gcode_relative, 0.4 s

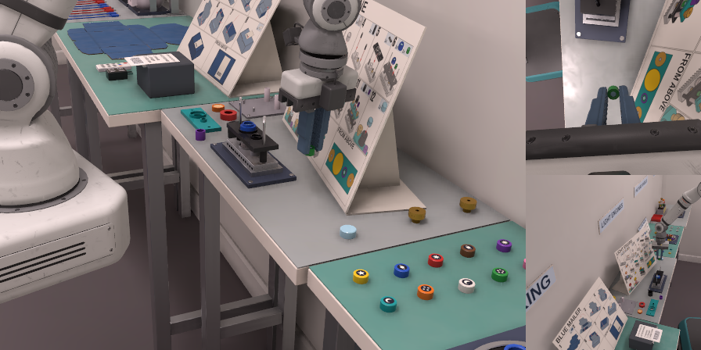R 455 -146 98, 1 12 -99, 100 -8 0, 15. Base. Camera -191 -827 481, 57 70 -42, 78 -62 2

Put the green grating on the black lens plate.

G91 G1 X28.9 Y87.1 Z8.2 A-1.5 B0.3 C-5.8 S12.2
